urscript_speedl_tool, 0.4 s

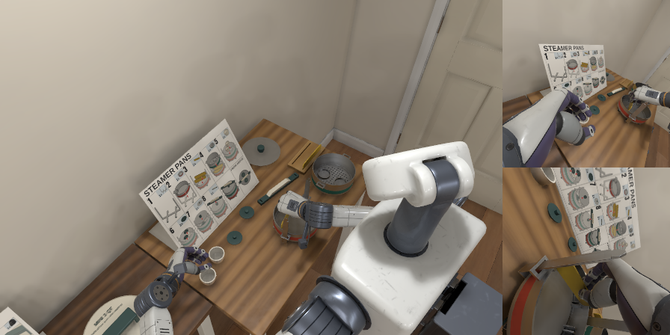R 105 1151 788, 13 84 53, -91 -11 40, 0, tips 15 39 124, 22 52 126, 4 53 125, -13 47 122, -28 49 109. L -159 1031 531, 69 65 32, 42 0 -91, 16, tips 15 -31 124, 21 -62 125, 4 -62 125, -12 -63 122, -28 -65 110. Base. Camera 1233, -2 76 65, 100 3 0

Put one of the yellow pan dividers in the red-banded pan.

speedl(in_tool([0.005, 0.000, 0.006, -0.01, 0.01, 0.01]), a=5) # right
rq_move(255) # right
set_thumb([0.000, 0.000, 0.000]) # right
set_index([0.000, 0.000, 0.000]) # right
set_middle([0.000, 0.000, 0.000]) # right
set_ring([0.000, 0.000, 0.000]) # right
set_little([0.000, 0.000, 0.000]) # right
speedl(in_tool([0.000, 0.000, 0.000, 0.00, 0.00, 0.00]), a=5) # left
rq_move(212) # left
set_thumb([0.000, 0.000, 0.000]) # left
set_index([0.000, 0.000, 0.000]) # left
set_middle([0.000, 0.000, 0.000]) # left
set_ring([0.000, 0.000, 0.000]) # left
set_little([0.000, 0.000, 0.000]) # left
set_base([0.000, 0.000, 0.000])
